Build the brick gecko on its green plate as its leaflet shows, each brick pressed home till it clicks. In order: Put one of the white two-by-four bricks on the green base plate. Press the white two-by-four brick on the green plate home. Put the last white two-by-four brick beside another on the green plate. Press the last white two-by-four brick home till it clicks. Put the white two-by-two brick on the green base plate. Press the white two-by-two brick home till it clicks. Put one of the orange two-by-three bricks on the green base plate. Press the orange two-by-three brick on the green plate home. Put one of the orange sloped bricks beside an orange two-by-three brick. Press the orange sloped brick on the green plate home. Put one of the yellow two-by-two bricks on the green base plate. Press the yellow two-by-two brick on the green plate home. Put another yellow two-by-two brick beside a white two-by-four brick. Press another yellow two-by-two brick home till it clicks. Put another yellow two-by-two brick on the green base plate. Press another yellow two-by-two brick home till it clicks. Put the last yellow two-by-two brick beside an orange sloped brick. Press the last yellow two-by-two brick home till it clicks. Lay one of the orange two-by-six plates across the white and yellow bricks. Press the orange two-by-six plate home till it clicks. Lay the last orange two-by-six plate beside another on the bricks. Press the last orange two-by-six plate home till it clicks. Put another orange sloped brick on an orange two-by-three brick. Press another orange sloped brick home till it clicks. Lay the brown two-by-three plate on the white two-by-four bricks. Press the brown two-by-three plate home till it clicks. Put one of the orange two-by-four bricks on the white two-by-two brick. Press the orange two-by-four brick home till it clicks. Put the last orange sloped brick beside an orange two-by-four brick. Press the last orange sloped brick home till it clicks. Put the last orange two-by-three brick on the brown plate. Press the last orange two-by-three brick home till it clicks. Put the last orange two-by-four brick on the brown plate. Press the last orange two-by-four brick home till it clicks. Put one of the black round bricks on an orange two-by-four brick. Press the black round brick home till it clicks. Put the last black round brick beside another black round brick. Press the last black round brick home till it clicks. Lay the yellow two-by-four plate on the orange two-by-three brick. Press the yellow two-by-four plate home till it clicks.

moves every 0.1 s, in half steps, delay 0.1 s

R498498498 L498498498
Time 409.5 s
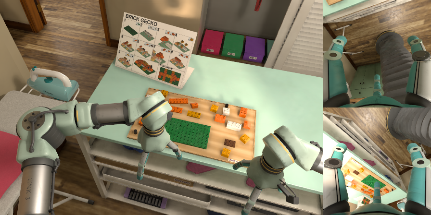C549 R575687328500600500400500500142t500418647i571541647m429541647e635645298 L499686354500600500600500500142t500582647i571459647m429459647e430633340

L492496497
L483494496
R497496496 L461486497
L433478497
L405470499
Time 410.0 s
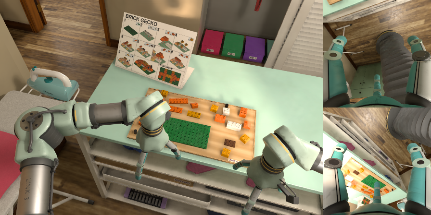C549 R575687329500600500400500500142t500418647i571541647m429541647e635645298 L497685354500600500600500499142t500582647i571459647m429459647e429633340

L389464497
L379462499
L376462497
L377462499
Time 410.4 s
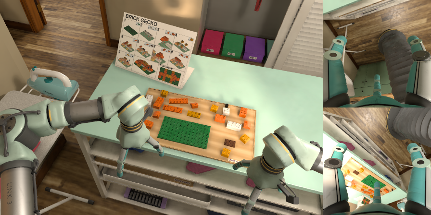C549 R574687328500600500400500500142t500418647i571541647m429541647e635645298 L479680354500600500600500500142t500582647i571459647m429459647e410628333

L377462499
L379462499
L383462498
L401468498
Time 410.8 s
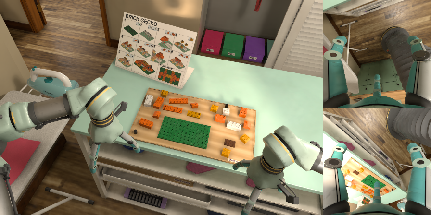C549 R575687328500600500400500500142t500418647i571541647m429541647e636645298 L463675354500600500600500499142t500582647i571459647m429459647e399625326

L427476496
L457486496
L479492497
hold
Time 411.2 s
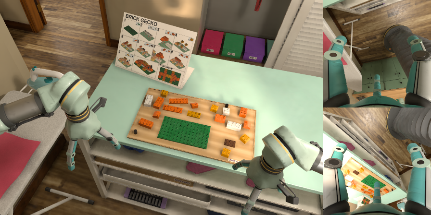C549 R574687328500600500400500500142t500418647i571541647m429541647e636645298 L450671354500600500600500499142t500582647i571459647m429459647e390623318

L498496498
hold
hold
hold
hold
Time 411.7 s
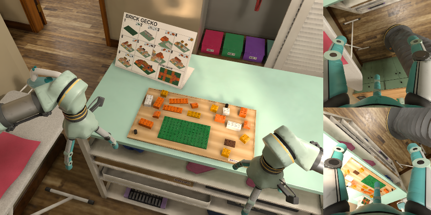C549 R574687328500600500400500500142t500418647i571541647m429541647e635645298 L449671354500600500600500500142t500582647i571459647m429459647e390623318

hold
L499496496
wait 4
B504502501
B511506502
B520510503
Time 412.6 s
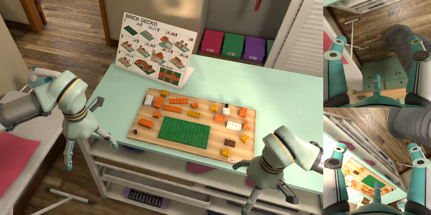C549 R574687328500600500400500500142t500418647i571541647m429541647e635645298 L449670354500600500600500500142t500582647i571459647m429459647e389623318

B527513504
B534516505
B540519506
B545522506
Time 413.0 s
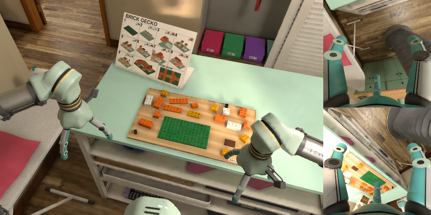C549 R567687343500600500400500499142t500418647i571541647m429541647e627645316 L441671367500600500600500501142t500582647i571459647m429459647e381623331

B548524507
B551525508
B553526509
B554527508
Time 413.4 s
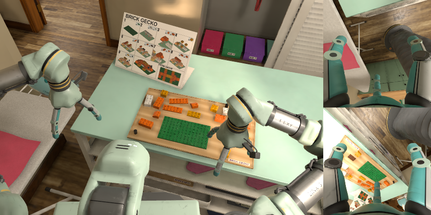C549 R555687365500600500400500497142t500418647i571541647m429541647e615645340 L428671386500600500600500503142t500582647i571459647m429459647e368623350

B554526508
L498498496 B552525508
Le500510504 B549524508
B546522507
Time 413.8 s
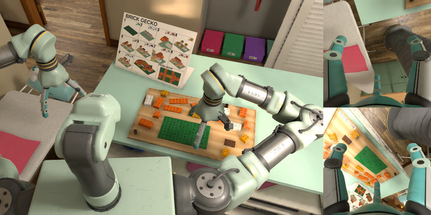C549 R540687389500600500400500494142t500418647i571541647m429541647e602645364 L413671407500600500600500506142t500582647i571459647m429459647e355623369

B541520506
B534517505
R502498496 B528514504
B521510503
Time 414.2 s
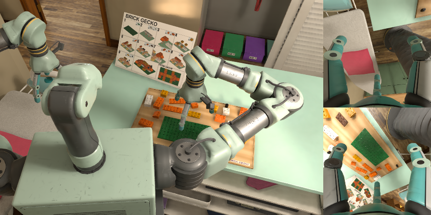C549 R530687404500600500400500493142t500418647i571541647m429541647e594645378 L403671420500600500600500507142t500582647i571459647m429459647e347624379

B513506502
hold
hold
hold
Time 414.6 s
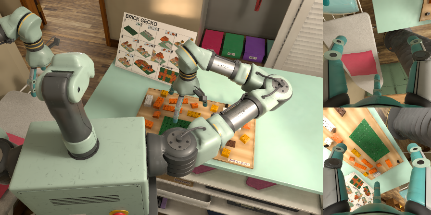C549 R526687411500600500400500492142t500418647i571541647m429541647e590645385 L399671426500600500600500508142t500582647i571459647m429459647e343624384

hold
hold
hold
hold
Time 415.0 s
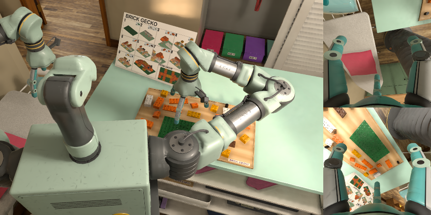C549 R527687410500600500400500492142t500418647i571541647m429541647e590645385 L400670425500600500600500508142t500582647i571459647m429459647e344624385

hold
hold
hold
hold
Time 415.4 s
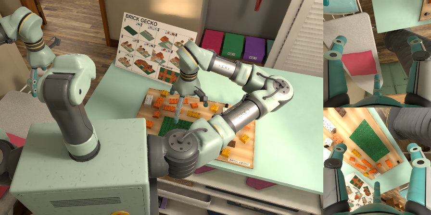C549 R527687410500600500400500492142t500418647i571541647m429541647e590645385 L400671425500600500600500508142t500582647i571459647m429459647e344624385

hold
hold
R498502498 L500502498
R500514496e498518502 L500514496e502518502
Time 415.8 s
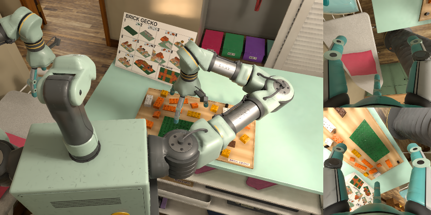C549 R527687410500600500400500492142t500418647i571541647m429541647e590645385 L400671425500600500600500508142t500582647i571459647m429459647e344624385

R500534496e498538502 L500534496e502538502
R500554496e498556502 L500554496e502558502
R500566498e498568502 L498566498e502568504
R500568500e498568502 L498568498e500568504
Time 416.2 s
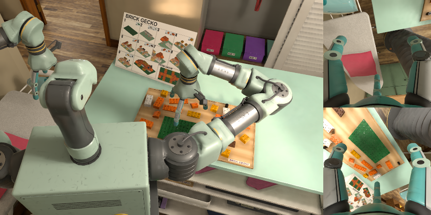C549 R527693410500600500400500492142t500418647i571541647m429541647e590652385 L400677425500600500600500508142t500582647i571459647m429459647e344631385

R500558498e498560502 L498560498e500560504
R498548498e498550502 L500548496e502550502
R498534496e496542504 L500534496e504542502
hold
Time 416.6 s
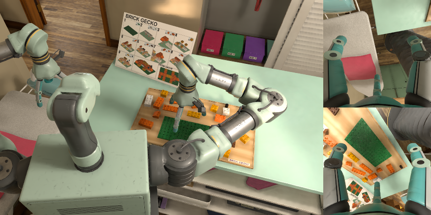C549 R527702410500600500400500492142t500418647i571541647m429541647e590659384 L400685425500600500600500508142t500582647i571459647m429459647e343638385

hold
R500498498
L500498498
hold
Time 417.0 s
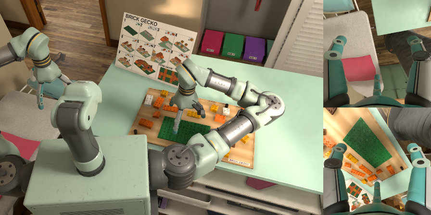C549 R527704410500600500400500492142t500418647i571541647m429541647e590662385 L400688425500600500600500508142t500582647i571459647m429459647e344641384

hold
E493503
E471515
E439531
E410545
E396551
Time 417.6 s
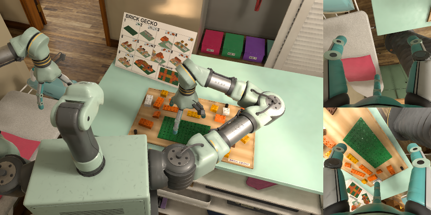C549 R527705410500600500400500492142t500418647i571541647m429541647e590662385 L400688425500600500600500508142t500582647i571459647m429459647e344641385

E404547
E432534
hold
hold
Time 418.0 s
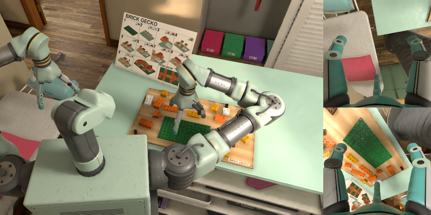C549 R527705410500600500400500492142t500418647i571541647m429541647e590662385 L400688425500600500600500508142t500582647i571459647m429459647e344641385

hold
hold
hold
hold
R503486501500508500500
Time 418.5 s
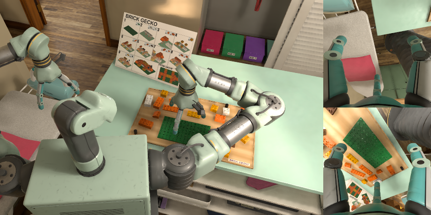C549 R527705410500600500400500492142t500418647i571541647m429541647e590662385 L400688425500600500600500508142t500582647i571459647m429459647e344641385

R511468505500520500500
R526430516500548500500
R542394525500576500500
R554362533500600500500
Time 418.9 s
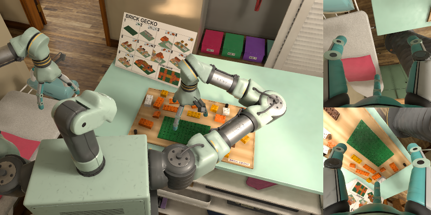C549 R529699412500600500400500506142t500418647i571541647m429541647e591660384 L400688425500600500600500508142t500582647i571459647m429459647e344641385

R560348537500610500500e499410484
R553360531500600500500e496406481
R544384525502582499500e495412479
R527422515502554499500e494436485
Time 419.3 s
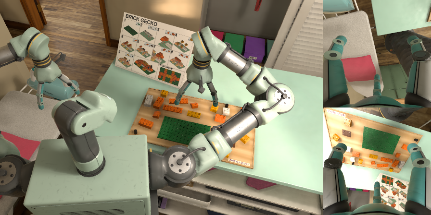C549 R539675418500600500421500562142t500418647i571541647m429541647e591645381 L400688425500600500600500508142t500582647i571459647m429459647e344641385

R515456507502530499500e496460491
hold
R502492499
hold
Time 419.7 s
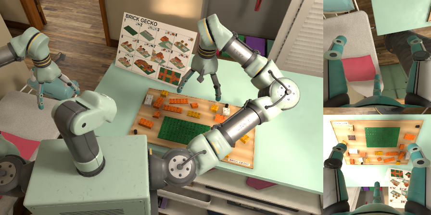C549 R541670419500600500430500572142t500418647i571541647m429541647e591640379 L400688425500600500600500508142t500582647i571459647m429459647e344641385

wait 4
R498496497
R498496494
hold
hold
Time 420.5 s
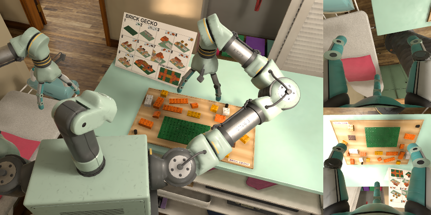C549 R541670419500600500430500571142t500418647i571541647m429541647e591640379 L400688425500600500600500508142t500582647i571459647m429459647e344641385

hold
hold
R512510499500498500500t500504500i497498500m503498500
R530530501500492500500t500512500i490494500m510494500
R573568503500482500500i490494500m510494500
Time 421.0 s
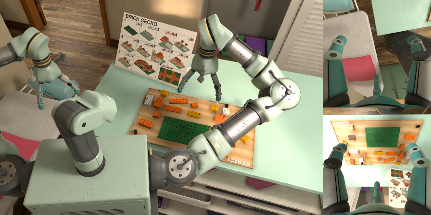C549 R542671419500600500429500571138t500423647i567539647m433539647e592641378 L400688425500600500600500508142t500582647i571459647m429459647e344641385

R615602505500472500500t500510500i491495500m509495500
R652630504500464500500t500507500i491495500m509495500
R673644507500460500500t500506500i491495500m509495500
R682650505500456500500t500505500i491495500m509495500
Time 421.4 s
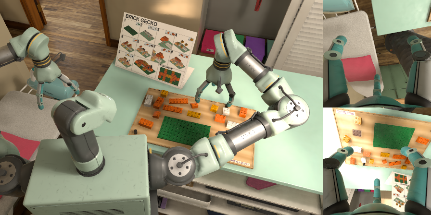C549 R559686421499600500420500560115t500434647i557533647m443533647e598648369 L400688425500600500600500508142t500582647i571459647m429459647e344641385

R680652506502456499500t500506500i491495500m509495500
R660652503502460499500t500507500i491495500m509495500
R633650502501468497500t500508500i491495500m509495500
R589640499501478497500t500508500i490494500m510494500
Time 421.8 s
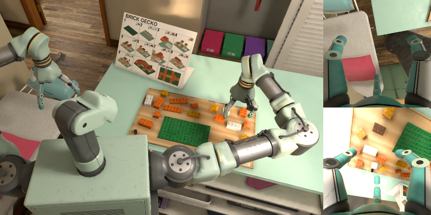C549 R588713422499600499408499539091t500443647i545526647m455526647e605660354 L400688425500600500600500508142t500582647i571459647m429459647e344641385

R550624499t500508500i490494500m510494500
R520588498t500508500i490494500m510494500
R504552499t500508500i489494500m511494500
R499522498t500511500i495497500m505497500
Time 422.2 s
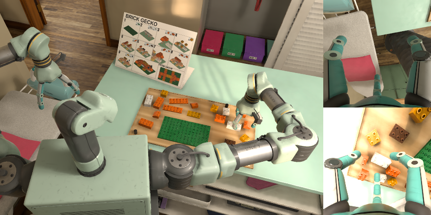C549 R595730422500600499406500534067t500452647i533519647m467519647e605663353 L400688425500600500600500508142t500582647i571459647m429459647e344641385

Rt500512499i495497499m505497499
Rt500512500i497498500m503498500
Rt500503499i494496498m506496498
Rt500509497i483490494m517490494
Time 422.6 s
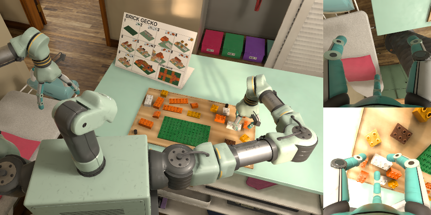C549 R595731422500600499406500534050t500465647i528516647m472516647e605663353 L400688425500600500600500508142t500582647i571459647m429459647e344641385

Rt500502499i498499499m502499499
Rt500511498i491495497m509495497
Rt500500502i508505503m492505503
hold
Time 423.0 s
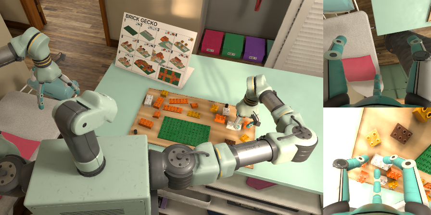C549 R595731422500600499406500534033t500472645i520511644m480511644e605663353 L400688425500600500600500508142t500582647i571459647m429459647e344641385

hold
hold
hold
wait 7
R496496498500490500500t500495500i504502500m496502500
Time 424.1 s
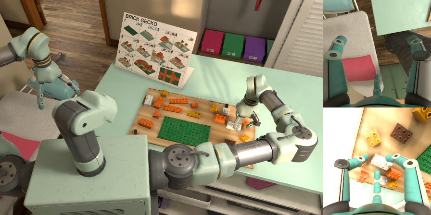C549 R595731422500600499406500534046t500469647i527516646m473516646e605663353 L400688425500600500600500508142t500582647i571459647m429459647e344641385

R496494498500474500500
R494494499500442500500i504502500
R493494500502408499500m498501500
R491496501503380501500
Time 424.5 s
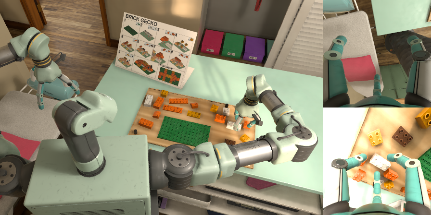C549 R594731422500600499401500517055t500464647i531518646m470517646e605663353 L400688425500600500600500508142t500582647i571459647m429459647e344641385

R490496502501364502500
R488496501500356500500
R488496501500354500500
R488496501502364499500
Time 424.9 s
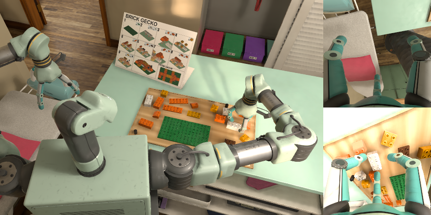C549 R593731423500600500420500440056t500464647i531518646m469518646e605663354 L400688425500600500600500508142t500582647i571459647m429459647e344641385

R491496501502380499500
R493496500502412499500e497492509 Le504500502
R494498499500446500500
hold
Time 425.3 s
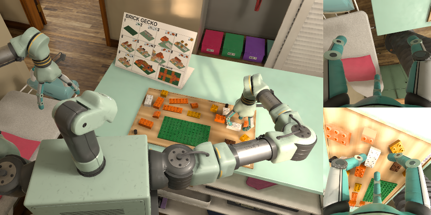C549 R592731423500600500459500409056t500464647i531518646m469518646e605663354 L400688425500600500600500508142t500582647i571459647m429459647e344641385

hold
R499496498500496500500
hold
hold
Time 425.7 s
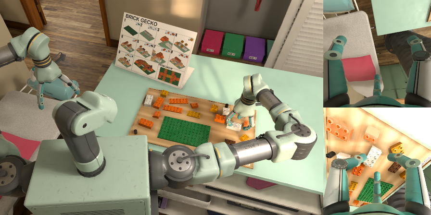C549 R592731423500600500466500406056t500464647i531518646m469518646e605662354 L400688425500600500600500508142t500582647i571459647m429459647e344641384

hold
R496506512
R496516522
R496532522
R497542514t500505500i496498500m503498500
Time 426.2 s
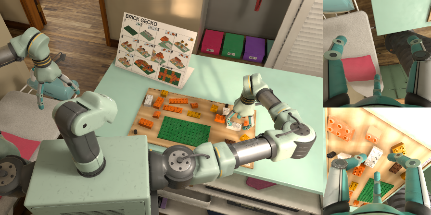C549 R592732425500600500467500406056t500464647i531518646m469518646e604662357 L400688425500600500600500508142t500582647i571459647m429459647e344641384

R499534506m504498500
R498522501t500505500i496498500m504498500
R499508498t500505500i496498500m504498500
Rt500505500i500500501
